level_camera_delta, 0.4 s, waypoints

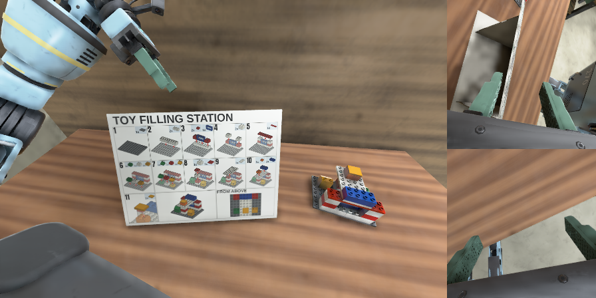R 404 252 -7, 1 100 0, 93 0 -36, 110. L -124 124 351, 58 73 -37, 4 -47 -88, 51. Base. Head 21 42. Camera 452, 0 67 74, 100 0 0

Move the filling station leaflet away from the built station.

done
